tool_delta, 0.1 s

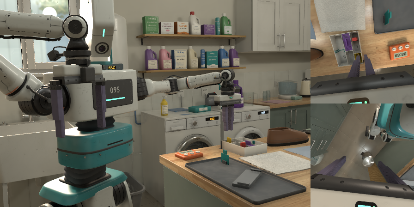R -200 147 790, 0 100 0, 59 0 81, 128. L 347 299 1455, 1 100 0, -91 1 -42, 17. Base. Camera 1279, 0 11 99, 100 4 0

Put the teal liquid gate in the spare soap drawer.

R500500500 L543541491499500501500 B500500500
